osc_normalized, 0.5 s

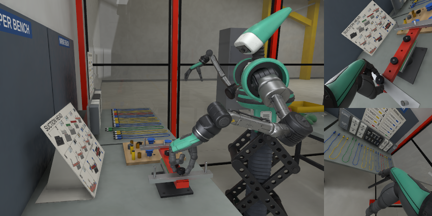R 377 -481 304, 0 0 -100, 100 0 0, 96, tips 15 -12 123, 21 106 124, 4 106 125, -13 107 122, -28 104 102. L 348 630 113, 2 0 -100, -99 12 -2, 14, tips 15 -27 123, 15 -69 125, 7 -44 70, -10 -42 61, -22 -40 56. Base. Camera 279 1348 463, 18 -96 -20, -98 -18 1

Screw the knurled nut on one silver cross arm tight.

[0.000, 0.000, 0.000, 0.000, 0.000, 0.000, -1.00, 0.000, 0.000, 0.000, 0.000, 0.000, 0.000, 0.000, 0.000, 0.000, 0.000, 0.000, 0.000, 0.000, 0.000, 0.000, 0.000, 0.000, 0.000, 0.000, 0.000, 0.000, 1.00, -0.030, -0.057, -0.014, 0.029, 0.059, -0.018, 0.000, 0.000, 0.000, 0.000, 0.000, 0.000, 0.000, 0.000, 0.000, 0.000, 0.000, 0.000]
